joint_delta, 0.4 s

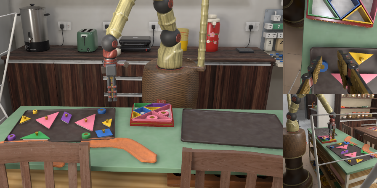R joints 19 23 15 107 1 36 42, 537 -169 111, 0 1 -100, 88 47 0, 39. Torso joints 215. Base. Camera 1829 483 675, -87 -33 -36, -35 94 0

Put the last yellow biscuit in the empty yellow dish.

R549549486429492534458500 B500500500
